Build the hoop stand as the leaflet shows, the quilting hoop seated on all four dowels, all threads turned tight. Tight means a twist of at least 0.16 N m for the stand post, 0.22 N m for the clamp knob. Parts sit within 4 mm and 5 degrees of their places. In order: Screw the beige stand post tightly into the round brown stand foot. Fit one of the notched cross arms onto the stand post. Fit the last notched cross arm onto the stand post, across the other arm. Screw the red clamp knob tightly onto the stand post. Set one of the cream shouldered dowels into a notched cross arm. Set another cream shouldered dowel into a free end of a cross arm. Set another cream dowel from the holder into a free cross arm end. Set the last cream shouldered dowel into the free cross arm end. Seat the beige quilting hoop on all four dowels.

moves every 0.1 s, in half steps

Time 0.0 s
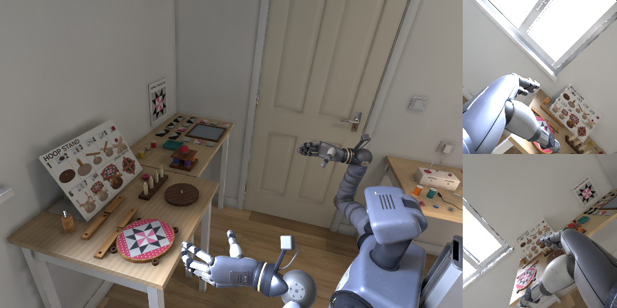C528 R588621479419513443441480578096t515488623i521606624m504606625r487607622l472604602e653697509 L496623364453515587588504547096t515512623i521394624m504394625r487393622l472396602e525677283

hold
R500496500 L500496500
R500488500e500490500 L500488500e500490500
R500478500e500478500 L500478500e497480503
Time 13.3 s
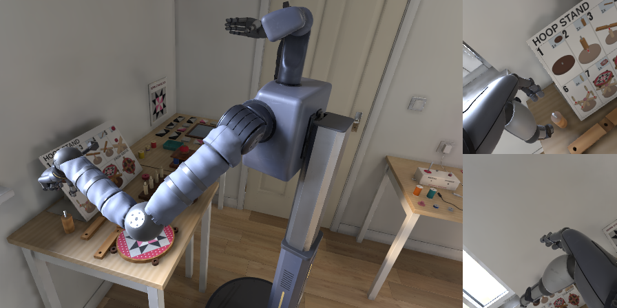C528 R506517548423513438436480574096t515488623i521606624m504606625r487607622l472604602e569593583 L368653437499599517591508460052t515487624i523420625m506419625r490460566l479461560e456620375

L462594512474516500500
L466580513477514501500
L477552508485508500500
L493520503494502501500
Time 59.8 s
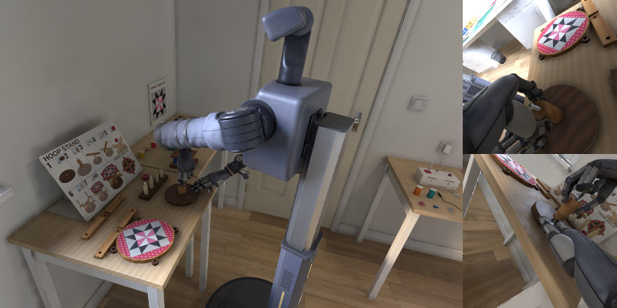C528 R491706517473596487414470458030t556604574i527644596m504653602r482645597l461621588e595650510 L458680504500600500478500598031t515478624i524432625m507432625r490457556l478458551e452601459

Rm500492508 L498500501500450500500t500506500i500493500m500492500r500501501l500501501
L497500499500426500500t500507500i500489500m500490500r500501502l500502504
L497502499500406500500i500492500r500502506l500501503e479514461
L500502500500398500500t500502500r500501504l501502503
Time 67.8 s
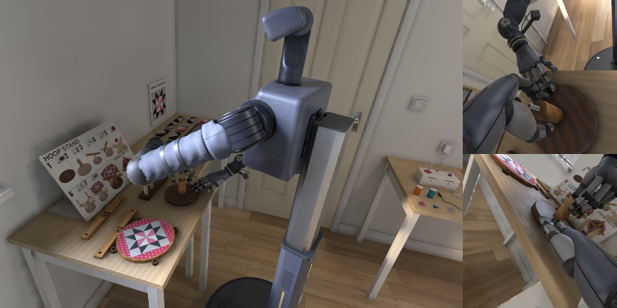C528 R491706517473596487414470458030t556604574i527644596m504653602r482645597l461621588e595650510 L457680504500600499412499453049t515485624i524421625m506421625r490460566l478460559e442614421

L500500500502396499500
L501500502502402499500t500497500i500503500m501503500e517528425
L501500502503416501500t500495500i500505500m501505500
L501500502501434502500i500505500m500505500
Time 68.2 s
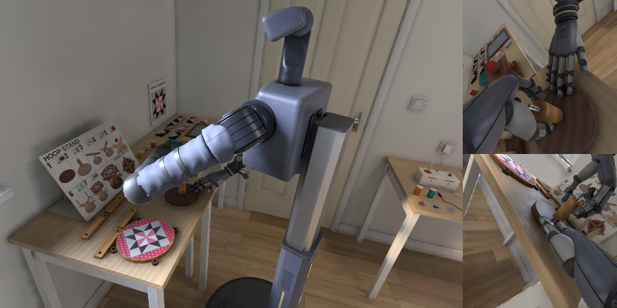C528 R491706517473596487414470458030t556604574i527644596m504653602r482645597l461621588e595650510 L457680504500600500463500407044t515483624i524424625m507424625r490460566l479461560e444618405

L501500502500456500500t500496500i500505500m500505500
L500502500500476500500t500496500i500505500m500505500
Li500505500m500505500
L500500500500502500500t500496500i500505500m500505500
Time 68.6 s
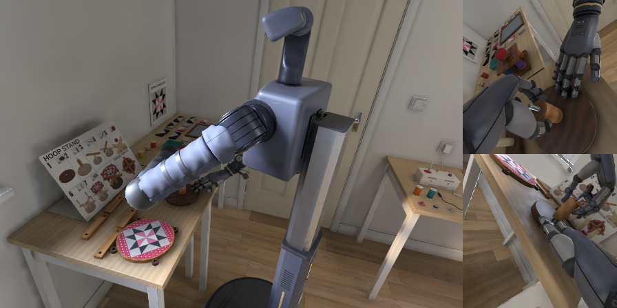C528 R491706517473596487414471458030t556604574i527644596m504653602r482645597l461621588e595650510 L457680504500600500483500401032t515478624i524431625m506431625r490460566l479461560e446621402

L501500502500506500500t499496500i500505500m500505500
L501500502500510500500t500501500i500505500m500505500
L500500500500526500500t500498500i499501500m500501500
L500502500500546500500t500492498i499502499m500502499r500500499l500499499
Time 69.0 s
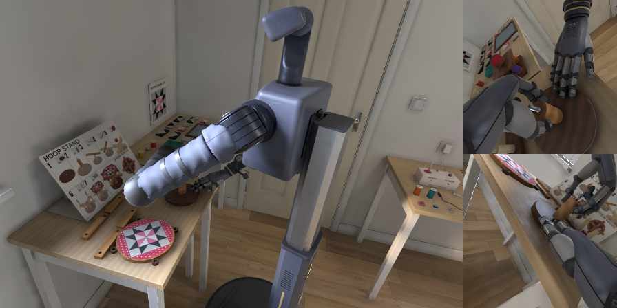C528 R491706517473596487414471458030t556604574i527644596m504653602r482645597l461621588e595650510 L458680504500600500470500405029t515478625i524433626m506434626r490460566l479461560e445619403

L500502500499568498500t501485497i499504499m500504498r500500497l500500497
L500500500499584498500t501484496i499507498m500506497
L500500500500594500500t500486497r500500497l501500497
L501500502500602500500t500486497i499508498m500507498r500500497
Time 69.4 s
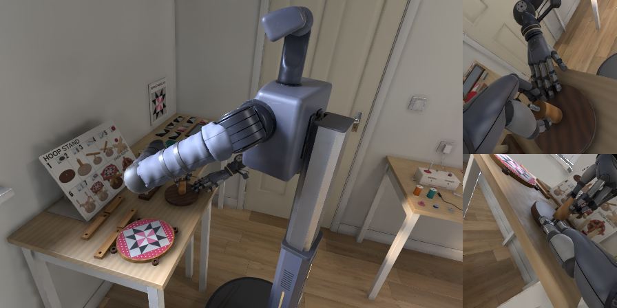C528 R491706517473596487414471458030t556604574i527644596m504653602r482645597l461621588e595650510 L458680504500600500426500433027t516476624i523433625m506433625r490460563l479461557e442615414

L501500502500606500500r500500497l501499498
L501500502500606500500r500500497l500500498
L500500500500606500500e515474605
L500500500500606500500r500499497l500500498e519466603
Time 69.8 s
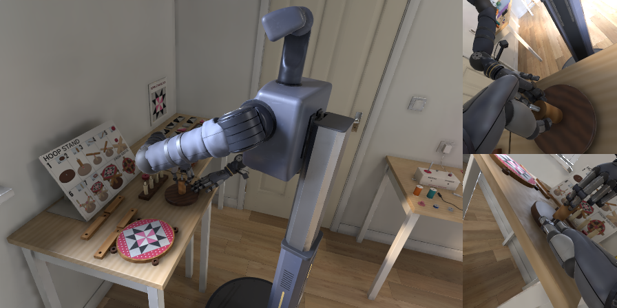C528 R491706517473596487414471458030t556604574i527644596m504653602r482645597l461621588e595650510 L458680504500600500401500513027t516476624i524434625m507434625r490460559l479461554e444612434

L500500500500606500500
Rm499491509 L500500500498606501500
L500500500499606503500r499499498l500499499e530476574
L500500500501606502500
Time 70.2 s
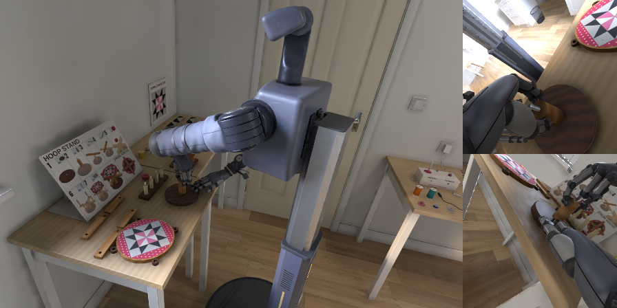C528 R491706517473596487414470458030t556604574i527644596m504653602r482645597l461621588e595650510 L458680504500600500438500578027t516476624i524434625m507434625r490459557l479460552e450606452

L500500500500594500500
L500500500498576501500t499485496r500498499l500499499
L500500500499548503500
L500500500501522502500
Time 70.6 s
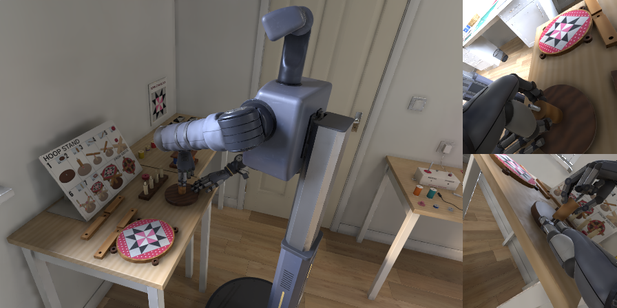C528 R491706517473595487414470458030t556604574i527644596m504653602r482645597l461621588e595650510 L458680504500600500480500598027t516476624i524434625m507434625r490457556l478459551e453604458

Rm500492508
hold
Lt499486497
R503510501 L501500502500504500500t499493499i500503499m500503499
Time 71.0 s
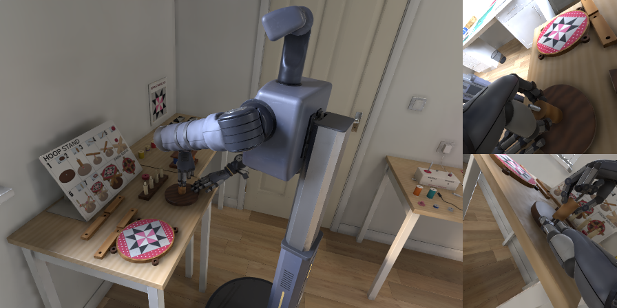C528 R491706517473596487414470458030t556604574i527644596m504653602r482645597l461621588e595650510 L458680504500600500481500598027t516476624i524434625m507434625r490457556l478459551e453604458

R503512501 L501500502500510500500t500501500i500499500m500499500
R503512501 L501500502500506500500t500502500i500498500m500498500
R503512501 L500500500500496500500t500503500i500497500m500497500
Ri499499501 L498500501500476500500t500503500i500497500m500496500e497498497
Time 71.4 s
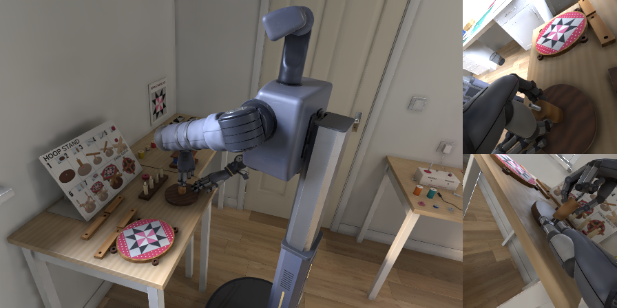C528 R491707518473595487414470458031t556604574i527644596m505654601r482646597l461621588e595650510 L458680504500600500481500598033t516479624i524431625m507431625r490457556l478459551e453604458

Rm499491510 L498502501500458500500t500508500i500491500m500490500r500502502l500501501
Rm499490510 L498502501500434500500t499506500i500491500m500491500r500501504l500501503
L500502500500412500500r500503504l501503504
Ri500499502m499490511 L497500499500400500500r500501506l501501505
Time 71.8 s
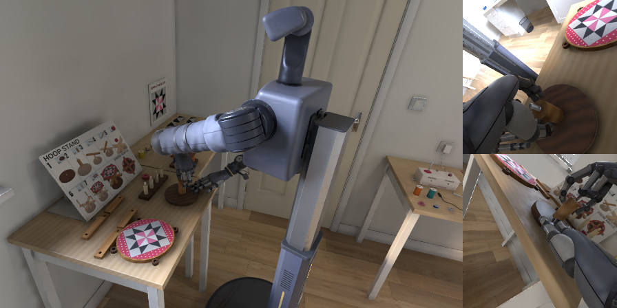C528 R491707517473595487414470458030t556604574i527644596m504654601r482646597l461621588e595650510 L458680504500600500434500575048t515485624i524421626m507422626r490460560l478461555e451606454

R502510499 L498500501500398500500r500500504e468516437
L498500501500398500500r500500504l500500503
Ri499500500m499491510r500499501 L498500501502398499500
Rm499492509 L498502501502396499500r500500502l500500502e472520401
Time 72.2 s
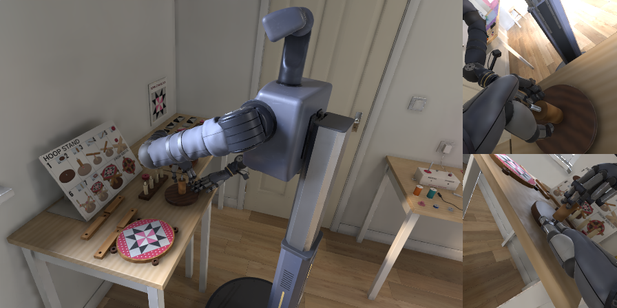C528 R491707518472595487414469458031t556604574i526644596m504655601r482645597l461621588e595650510 L458680504500600500400500509049t515485624i524421626m507421626r490460565l478461558e445610439

Rm499491509 L497502499500396500500
Ri500499500m499489511 L498500501500396500500r500500501
L498500501503396501500
Ri501498502m500490510 L498500501503400501500e493506409
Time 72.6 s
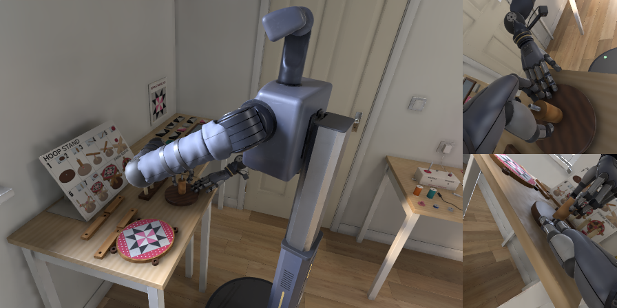C528 R491707517472595487414469458030t556604574i526644596m504654601r482645597l461621587e595650510 L457680504500600499422499438049t515485624i524421626m507421626r490460566l478461559e441614418

Ri501498503 L500502500502408499500
Ri500499502m500490510 L501502502502414499500e509512440
Ri500499501m500489510r501499501 L501500502502416499500
L501500502500416500500
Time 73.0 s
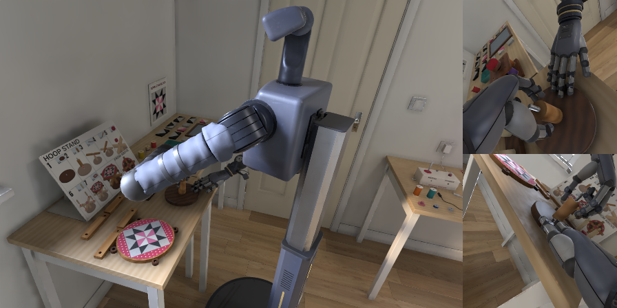C528 R491707517472595487414469458030t556604574i527643597m505653602r482645597l461621587e595650510 L458680504500600500474500404049t515485624i524421626m507421626r490460566l478461559e443616405

Rl500500499 L500502500500414500500
Rm499489511 L498500501501408502500
Rr500499501 L496500502501404502500
Rl499503496 L496500502500398500500
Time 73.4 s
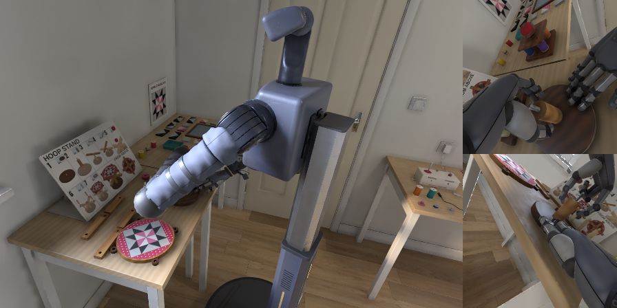C528 R491707517472595487414469458030t556604574i527643597m504653602r483645597l461619590e595650510 L457680504500600500539500408049t515485624i524421626m507421626r490460566l478461559e452627401

Rm499488511 L498502501498396501500
L498502501498394501500
L498502501498394501500
Rm500487512 L500502500498394501500e575542583
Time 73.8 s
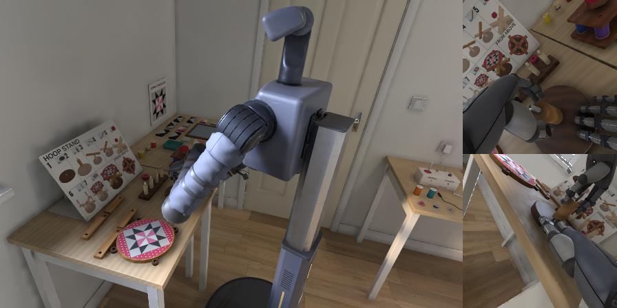C528 R491707517472595487414469458029t556604574i527643597m504653602r482645598l461620588e595650510 L457680504501600501592500461049t515485624i524421626m507421626r490460566l478461559e469641412

L502502499498406501500t500495500i500505500m500505500
L502502499496424502500
Rm499487513 L502502499496446500500t500495500i500505500m500505500
Rr500500501 L502502499497468499500t500496500i500506500m500505500
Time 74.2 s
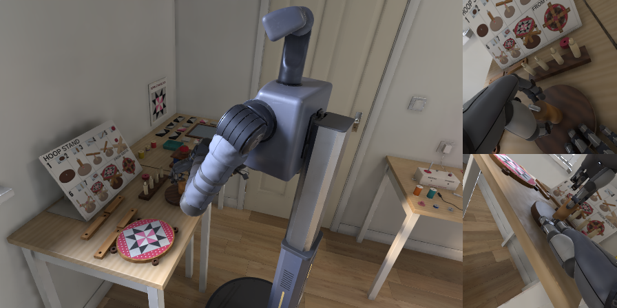C528 R491707517472595487414469458030t556604574i527643597m504653602r482645598l461621588e595650510 L457680504500600500599500510038t515480625i524427626m507427626r490460566l478461559e480645426

L500502500t500496500i500506500m500505500
Rm499489512 Lt500496500i500506500m500506500
Rr500501498 L498500501500504500500t500496500i500506500m500506500
Rr500500499 L498502501500508500500t500498500i500506500m500506500
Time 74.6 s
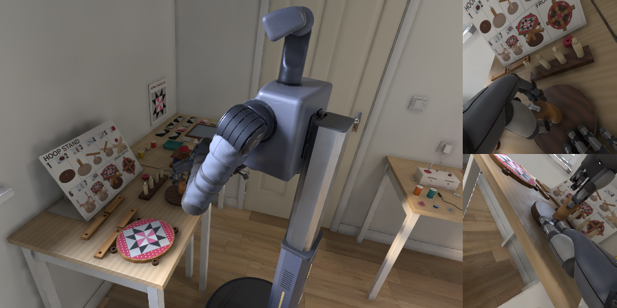C528 R491707517472595487415469458030t556604574i527643597m504654602r482645598l460621588e595650510 L457680504500600500599500511029t515477625i524433626m507433626r490460566l478461559e481645427

Rm500486513 L500502500500520500500t500494499i499503499m500503499
Rm500485513 L501502502500538500500t501483495i498507497m499506496r500500498l501500498e470494467
Ri500500501m499486512 L499502503500560500500t502473491i498512495m499511494r500500497
Ri500501500m499490510 L498500501499578498500t502472490i498515495m499513494r500500497l501500497
